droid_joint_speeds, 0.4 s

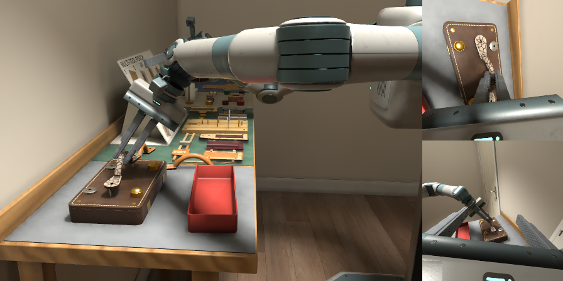R joints 56 29 -35 94 -74 51 -24, 711 -15 282, 24 97 -7, 93 -25 -26, 128. L joints 95 49 -99 103 -120 69 -26, 750 311 96, 56 7 -83, 83 3 56, 14. Torso joints 610. Base. Camera 456 1162 398, 11 -95 -29, -99 -11 0

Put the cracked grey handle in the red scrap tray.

[0.01, 0.00, 0.00, 0.00, 0.00, 0.00, 0.01, 0.00, 0.06, 0.29, 0.00, 0.64, -0.09, 0.24, 0.33, 1.00, -0.006, 0.000, 0.000, 0.000]
